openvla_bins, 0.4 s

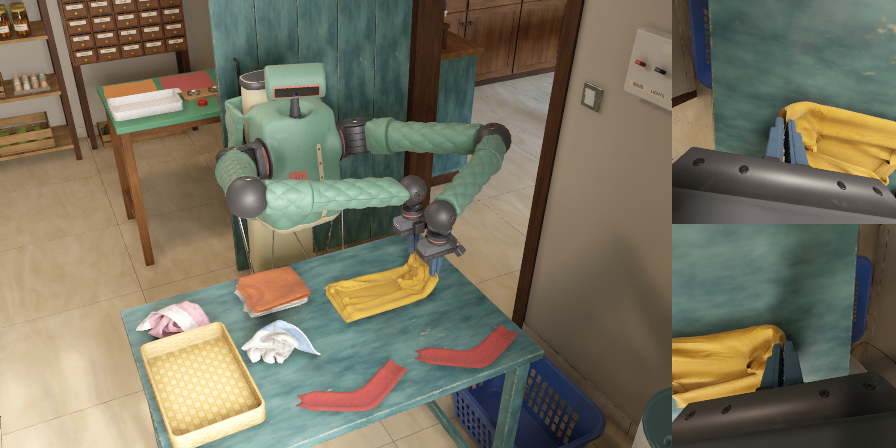R 242 78 2106, 7 86 50, 90 -28 35, 3. L 294 142 2011, 0 80 60, -90 26 -35, 4. Base. Camera 1282, -1 -84 -54

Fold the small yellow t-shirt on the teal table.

106 127 116 136 134 118 1 106 128 115 135 134 117 0 128 128 128
